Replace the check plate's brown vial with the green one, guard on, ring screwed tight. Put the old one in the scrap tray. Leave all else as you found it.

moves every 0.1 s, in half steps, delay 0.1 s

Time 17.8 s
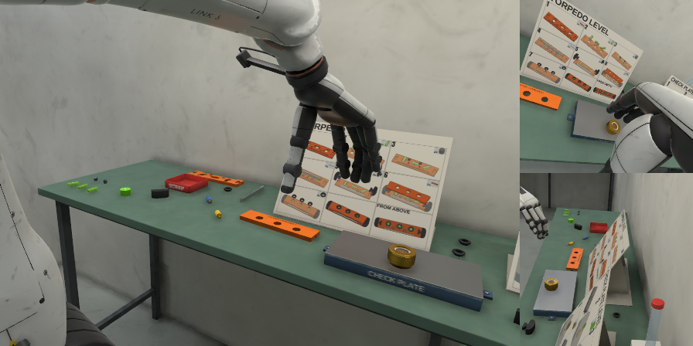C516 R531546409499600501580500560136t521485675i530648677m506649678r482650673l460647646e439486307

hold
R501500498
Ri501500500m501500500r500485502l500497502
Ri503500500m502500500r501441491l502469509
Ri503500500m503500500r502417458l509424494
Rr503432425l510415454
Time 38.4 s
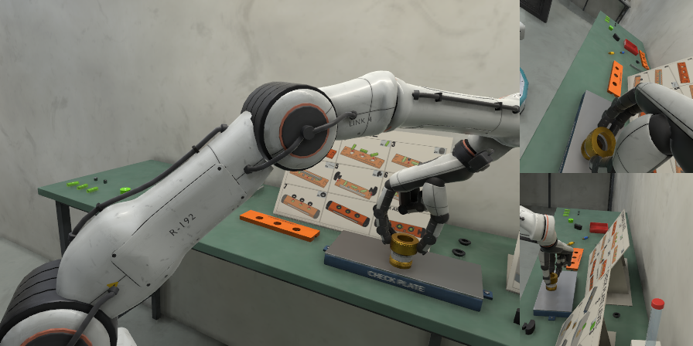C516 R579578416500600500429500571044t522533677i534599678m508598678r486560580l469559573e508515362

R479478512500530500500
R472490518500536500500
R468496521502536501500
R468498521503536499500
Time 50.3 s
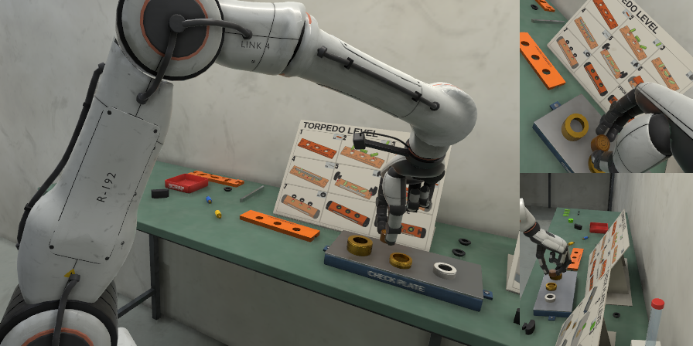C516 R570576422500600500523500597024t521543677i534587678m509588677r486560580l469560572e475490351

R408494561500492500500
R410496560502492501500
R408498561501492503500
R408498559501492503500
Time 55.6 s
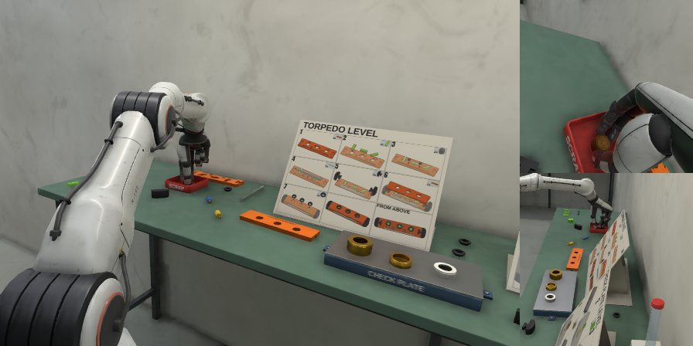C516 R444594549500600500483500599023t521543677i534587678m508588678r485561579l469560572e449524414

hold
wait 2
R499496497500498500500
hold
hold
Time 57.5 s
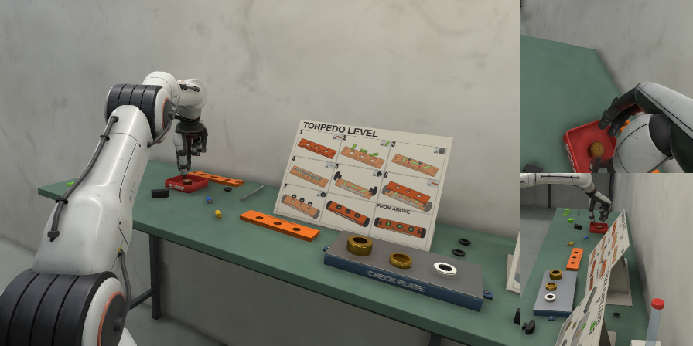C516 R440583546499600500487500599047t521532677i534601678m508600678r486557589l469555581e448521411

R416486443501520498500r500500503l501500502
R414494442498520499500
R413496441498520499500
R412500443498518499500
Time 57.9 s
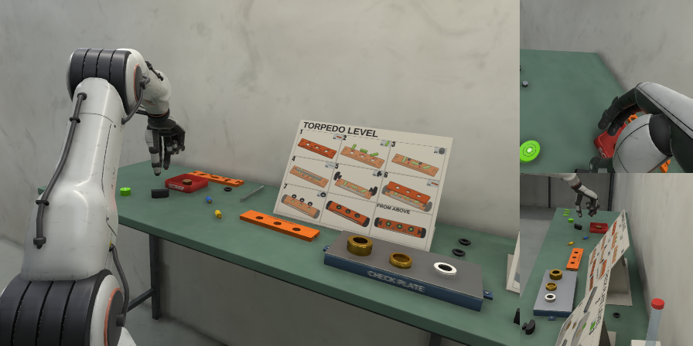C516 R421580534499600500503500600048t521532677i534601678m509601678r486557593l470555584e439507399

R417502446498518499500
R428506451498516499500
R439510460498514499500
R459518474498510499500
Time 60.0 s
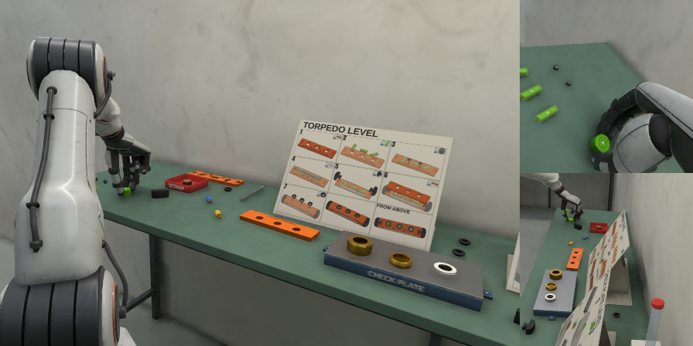C516 R399595523500600500519500598028t521542677i534592678m509591678r486557593l470555584e428504393

Rt500499500i500496500m500501500
Ri499496501
Rt500506499i499500500m500497499
Rt501511498i499499499m499494499r500500496l500500497
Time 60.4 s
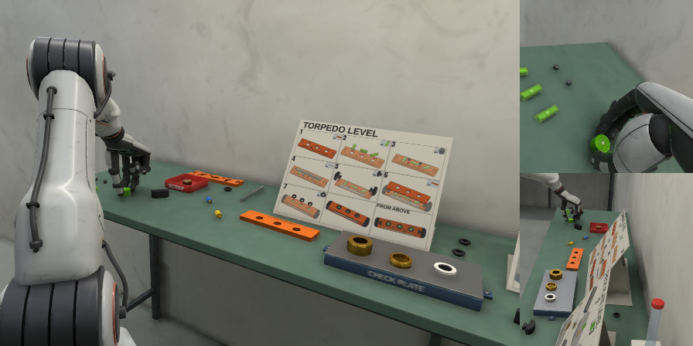C516 R399595523500600500520500598027t521541677i534589679m509590678r486557593l470555584e428504393

Rt501508498i500500499m499496499l501500496
Rt500507498i500497499m500496499r500500496
Rt500508498m500495498r500500496l501501496
Ri499496499r500500496
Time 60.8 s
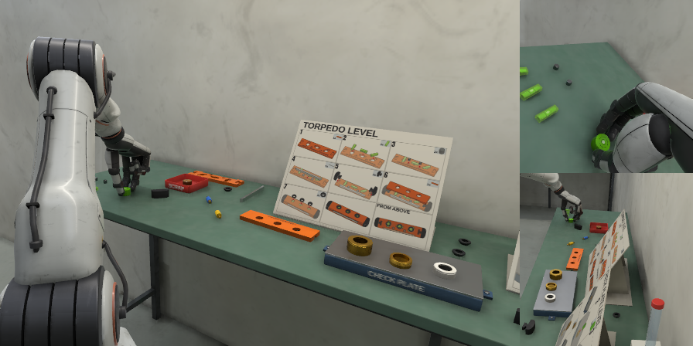C516 R399595523500600500520500598024t522544677i534590678m509589678r486557589l471556580e428504393

Rr499501496l500501497
Rr499501496l500501497
R503498499r500501496l500501497
hold
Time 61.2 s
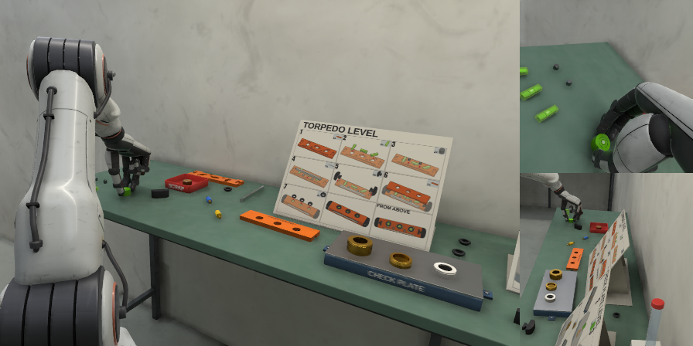C516 R399595523500600500520500598024t522544677i533590678m509589678r486557584l470557576e428504393

Rr500501497l500501497
hold
R499492497r499502498l500501498
R499480497
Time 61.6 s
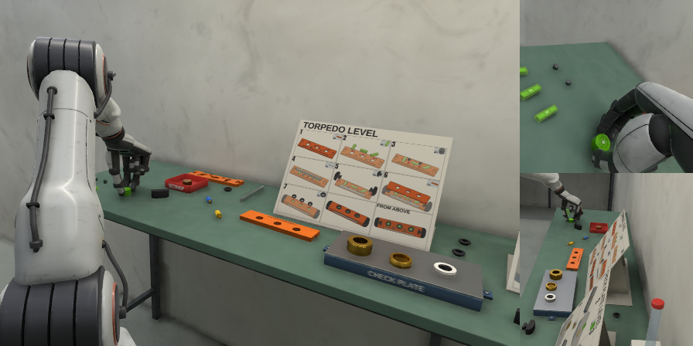C516 R399595523500600500520500598024t522544677i533590678m509589678r486558580l469558573e428504394

R501462498
R501446498r500502499
R516436490
R539432474
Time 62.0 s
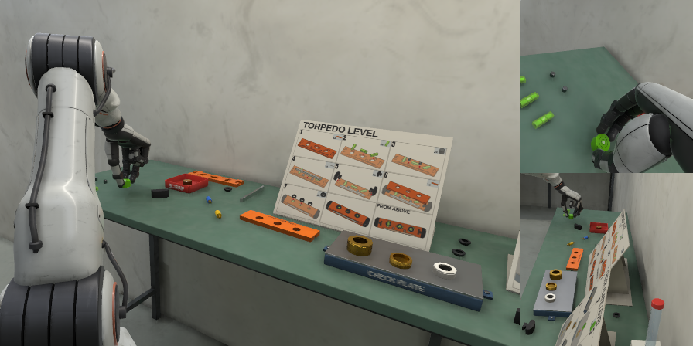C516 R399586523500600500520500598024t522544677i533590678m509589678r486560579l469559572e429503392

R565440460
R582460448
R593482442t499510498i500496499m500494498
R593492442498502499500t499511497i499495499
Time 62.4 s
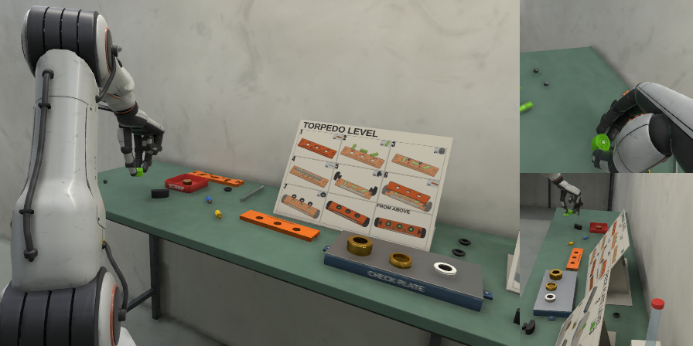C516 R414576514500600501519499598024t522544677i533590678m509589678r486561579l469559572e435495382

R593496442t500512497
R594498440498502499500
R594498440m500493497
R594498440
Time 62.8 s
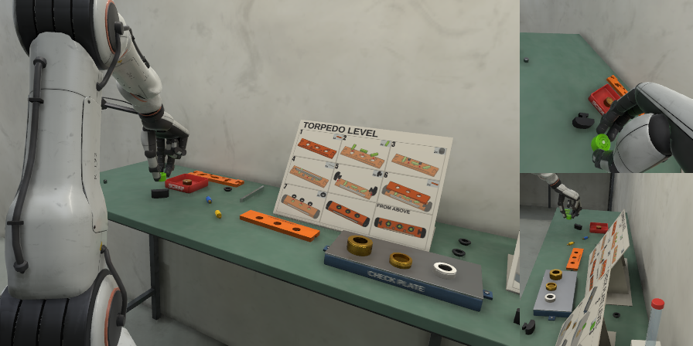C516 R435575502500600501521499598024t521544677i533589678m509589678r486561579l469559572e442489368

R592498441
R592500441498502499500
R596498441
R593498442
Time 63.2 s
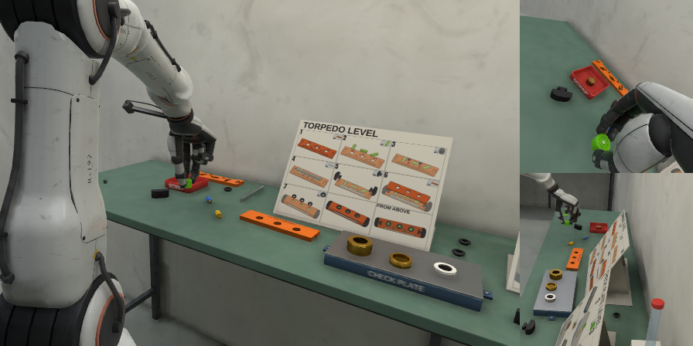C516 R456575489500600501521499598023t521544677i533589678m509589678r486561579l469559572e446486356

R593498442
R591500443498502499500
R592500441
R592498441
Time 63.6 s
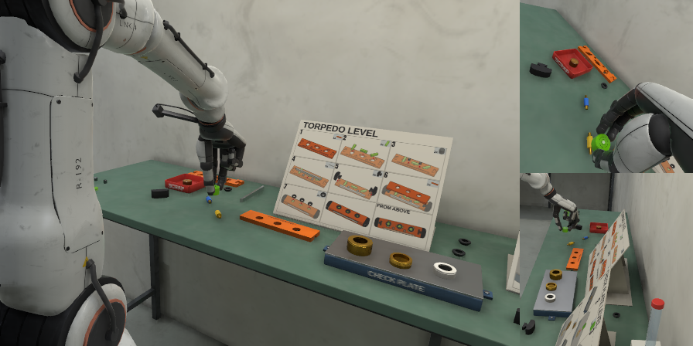C516 R476575477499600501522499598023t521544677i533589678m509589678r486561579l469559572e447485347

R594498440
R593498442496502498500
R594500440
R594498440
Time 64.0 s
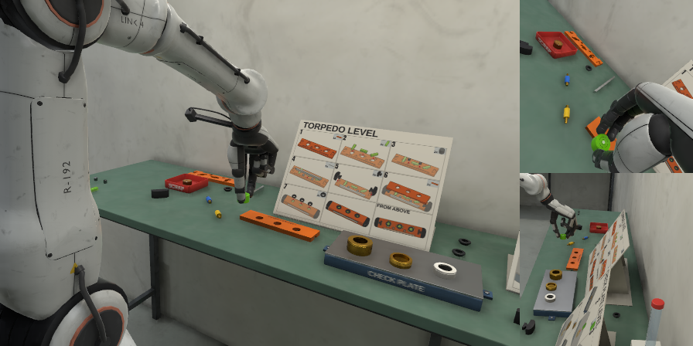C516 R497575465500600500523500597023t521544677i533589678m509589678r486561579l469559572e446484343

R593498442
R593498442498502499500
R592500441
R591500443
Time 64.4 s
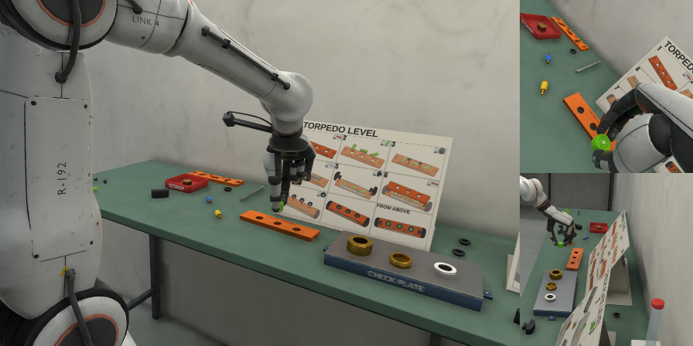C516 R518575452499600500523500597023t521544677i533589678m509589678r486561579l469559572e448485344

R593500442
R596500441498502499500
R593500442
R591498443
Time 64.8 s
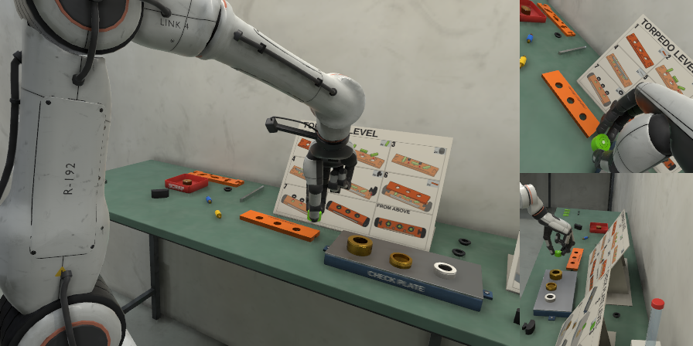C516 R538575440499600501524500597023t521544677i533589678m509589678r486561579l469559572e454485347

R593498442
R592500441499502497500
R589502442
R591504443498502499500
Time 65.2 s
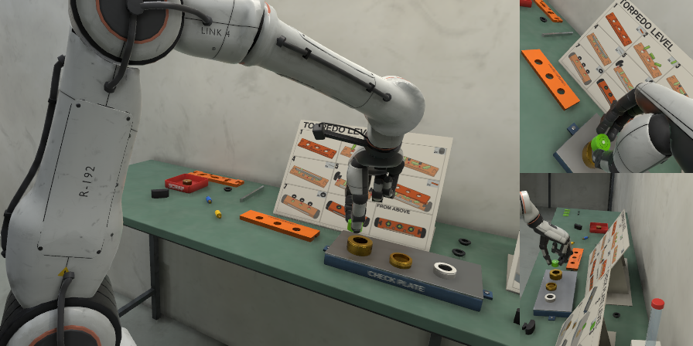C516 R559575428500600501525500597023t521544677i533589678m509589678r486561579l469559572e464487350

R582510448
R571514456
R551520466
R527526480
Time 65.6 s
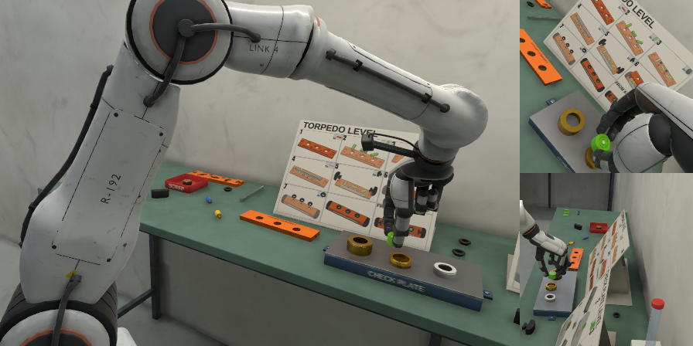C516 R577578418499600500525500597023t521544677i533589678m509589678r486561579l469559572e477491351

R508522493
R501508498
Rt500507498i500497498m500495498l500501500
hold
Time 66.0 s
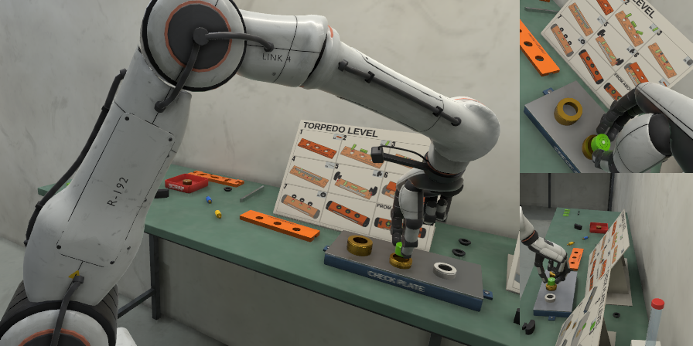C516 R579582416500600500525500597023t521544677i533589678m509589678r486561579l469559572e480493351

Ri500497499
hold
hold
R496498500
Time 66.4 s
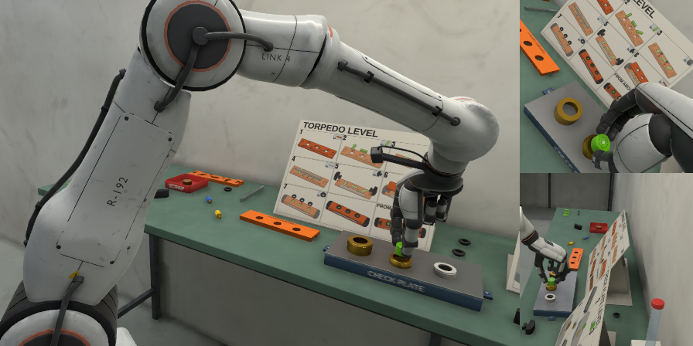C516 R579582416500600500525500597024t521543677i534589677m509589678r486561579l468560572e480493351

hold
hold
hold
R498500499
R496506498
